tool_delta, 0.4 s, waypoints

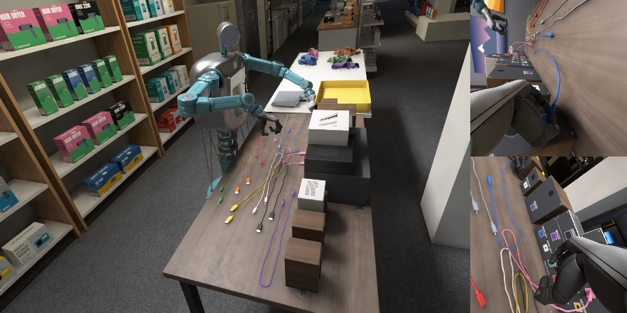R 108 664 1242, 4 96 -28, 99 0 14, 18, tips 17 24 106, 17 70 108, 6 43 74. L 463 791 1700, 54 81 -23, 39 0 92, 2, tips 20 -34 107, 19 -56 108, 7 -46 62. Base. Camera 830, -6 52 85, 99 12 0

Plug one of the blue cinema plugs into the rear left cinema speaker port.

R499502501500500500499t500500500i500499500m500500500 L503499499500499500498t502472478i506525479m500500500 B500500499
